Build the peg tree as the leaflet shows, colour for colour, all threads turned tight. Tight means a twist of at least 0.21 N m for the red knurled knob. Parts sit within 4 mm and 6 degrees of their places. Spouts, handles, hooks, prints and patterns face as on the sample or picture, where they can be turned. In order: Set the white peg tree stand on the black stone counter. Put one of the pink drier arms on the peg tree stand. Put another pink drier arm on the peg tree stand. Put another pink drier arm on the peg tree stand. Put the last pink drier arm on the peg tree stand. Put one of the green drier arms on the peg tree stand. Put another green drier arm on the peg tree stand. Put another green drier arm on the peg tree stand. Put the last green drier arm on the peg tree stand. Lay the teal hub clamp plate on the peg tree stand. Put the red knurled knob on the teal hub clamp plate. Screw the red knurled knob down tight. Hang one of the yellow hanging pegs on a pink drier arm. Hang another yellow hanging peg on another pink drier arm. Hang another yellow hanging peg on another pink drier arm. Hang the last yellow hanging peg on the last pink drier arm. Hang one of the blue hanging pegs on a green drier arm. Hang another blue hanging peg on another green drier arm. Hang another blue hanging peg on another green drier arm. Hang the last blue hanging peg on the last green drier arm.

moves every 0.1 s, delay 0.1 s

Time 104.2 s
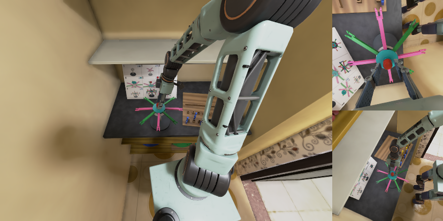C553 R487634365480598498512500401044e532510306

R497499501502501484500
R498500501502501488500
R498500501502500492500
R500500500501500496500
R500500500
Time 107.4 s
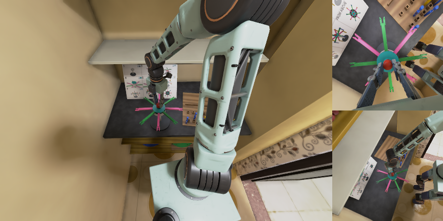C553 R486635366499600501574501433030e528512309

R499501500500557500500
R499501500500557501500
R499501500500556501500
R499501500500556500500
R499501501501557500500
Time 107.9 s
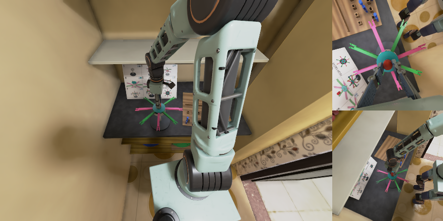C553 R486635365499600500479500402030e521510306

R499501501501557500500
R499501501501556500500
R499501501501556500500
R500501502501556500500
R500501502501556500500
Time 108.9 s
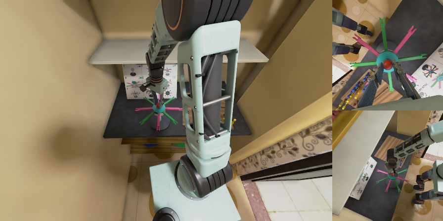C553 R486635365499600500427499568030e511510302

R501501502501556500500
R502500501501556500500
R502500501501556500500
R502500501501555500500
R502500501501557500500
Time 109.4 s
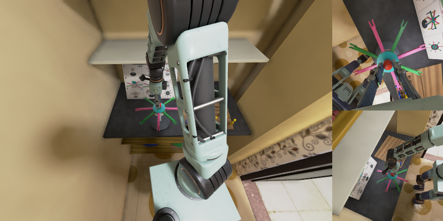C553 R486635365499600500531500595030e505510299

R502500501501557500500
R502500500501552500500e493501497
R501500500500532499500
R501500500500512499500
hold
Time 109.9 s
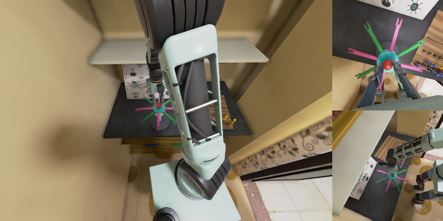C553 R486635365499600500586501551030e502510298

hold
R501500500500499500512
hold
hold
hold
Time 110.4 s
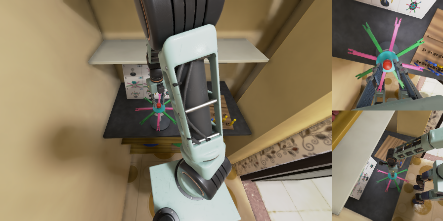C553 R486635365499600500586501551042e502511298

R500500500501496499500
R500500500500477499500
R500500500500456500500
R500500500500447500500
R500500500500445500500
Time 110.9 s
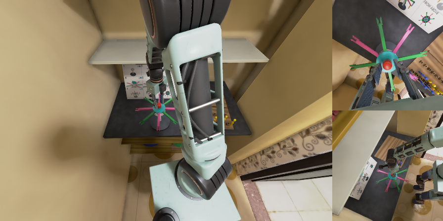C553 R486635365499600501556500583042e504510299

R500500500499444500500
R500500500500444499500
R500501500500445499500
R500501499500445500500
R500500500499444500500
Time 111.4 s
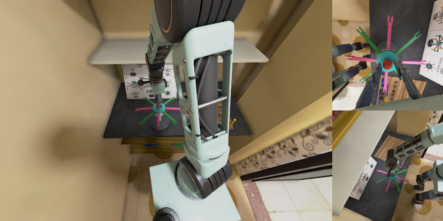C553 R486636365499600501447499585042e510510301

R500500500499445500500
R499500500500445500500
R500500500500444500500
R500500500500444500500
R500500500500445500500
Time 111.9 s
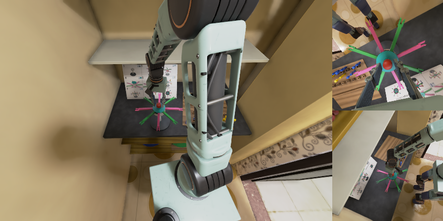C553 R486635365499600501400499497042e515510303

R500500500500445499500
R500500500500444499500
R500501500499445500500
R501501500499445500500
R500500500500445500500
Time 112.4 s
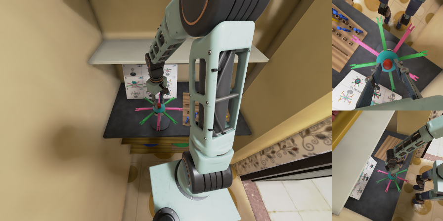C553 R486635365499600500444500417042e518510305

R500500500500445500500
R500500500500443500500
R500500500500445500500
R500500500500444500500
R500501500500444500500
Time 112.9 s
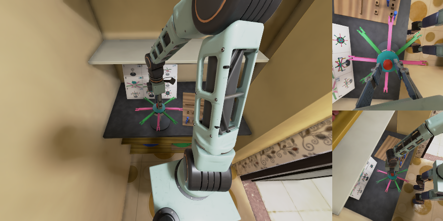C553 R486635365499600501544501410042e524511307

R500501500500445500500
R500500500500445500500e515504507
R500500500500445500500
R500500500500445500500
R499500500500444500500
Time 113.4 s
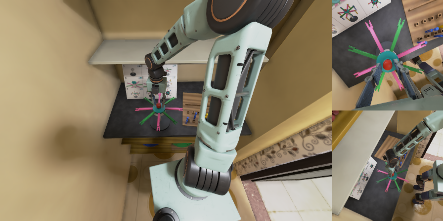C553 R486635365499600501600501504042e532513311

R500501500500448500500
R500501500500467500500
hold
R499500499500499500500
R500500500
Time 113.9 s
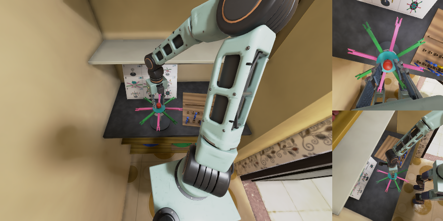C553 R486636365499600501586500551042e537515314

R500500500500500500484
hold
R500501499
hold
hold
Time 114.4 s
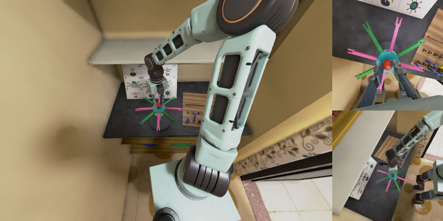C553 R486636365499600501586500551030e536515314

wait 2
R500501499500524500500
R500501499500547500500
R500500499500555500500
R500500499500556500500
R500500499500556500500
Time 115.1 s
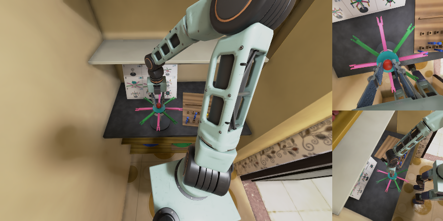C553 R486636365499600501600501499030e532513311

R500500499500556500500
R500500499500556500500
R500500499500555500500
R500500499500556500500
R500500499500556500500
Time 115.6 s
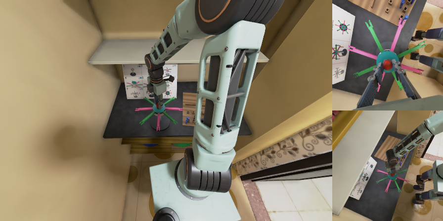C553 R486636365500600500539501408030e523511307

R500500499500555500500
R500500499501556500500
R500500499501555500500
R500500499501555500500
R500500499501556500500
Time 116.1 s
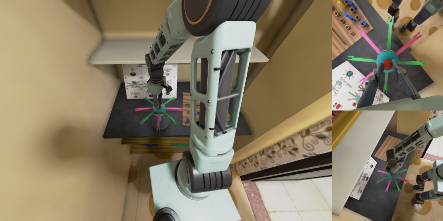C553 R486636365499600500449500414030e519510305

R500500500501556500500
R500500500500556500500
R500499500500555500500
R500499500501555500500
R500499500501556500500
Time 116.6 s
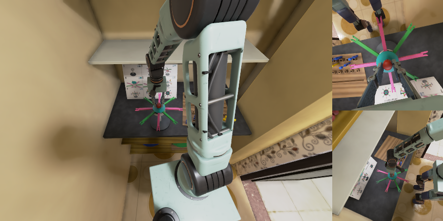C553 R486636365499600500400499501030e514510303

R500499500500556500500
R500499500500555500500
R500499500500556500500
R501499500500555500500
R501499500501555500500
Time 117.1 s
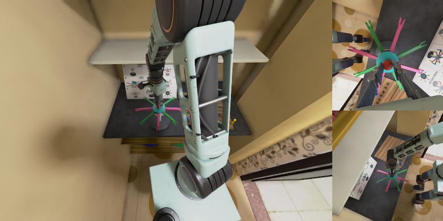C553 R486636365499600500452499588030e509510301

R501499500501555500500
R501499500501556500500
R501499500501556500500e494500496
R501499500501555500500
R501499500501552500500
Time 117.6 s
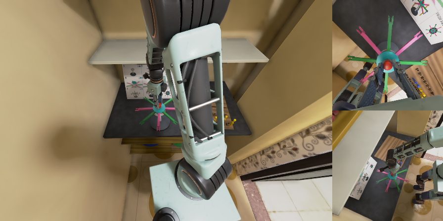C553 R486636365499600500551500586030e504511300

R501498499501533500500
hold
hold
hold
R500498500500500499512
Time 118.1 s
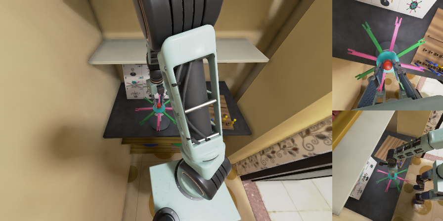C553 R486636365499600501586501550030e502511298

hold
hold
R500500499
R500501500500499500500
hold
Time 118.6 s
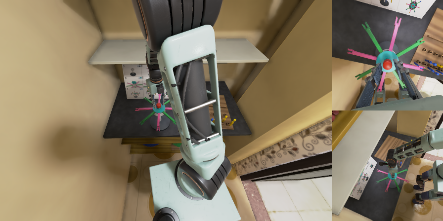C553 R486636365500600501586500550042e501511298

R500500500500487500500
R500500499500465500500
R500500500500450500500
R500500500500446500500
R500500500500445500500
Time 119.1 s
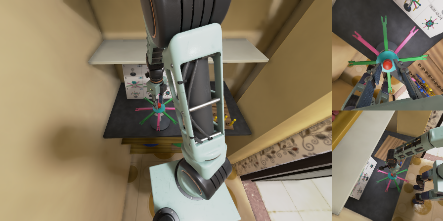C553 R486636365499600501538499592042e505510300

R500501500500444500500
R500501500500445500500
R500500500500444499500
R500500500500444499500
R500500500500444500500
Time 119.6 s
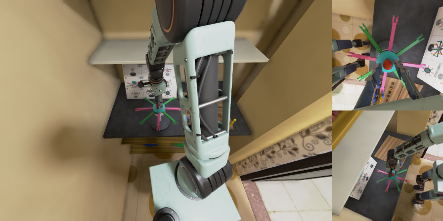C553 R486636365499600501448499585042e509510301

R500500500499444500500
R500500500499444500500
R500500500500445500500
R500500500500445500500
R500500500500444500500
